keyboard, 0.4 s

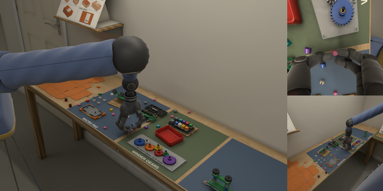R -53 885 1231, 0 100 0, -87 1 -49, 6, tips 0 -16 158, 15 14 160, -15 10 159. Base. Camera 1699, 1 49 87, 100 -1 0

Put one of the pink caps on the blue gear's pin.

> d3 r11 s6 x2
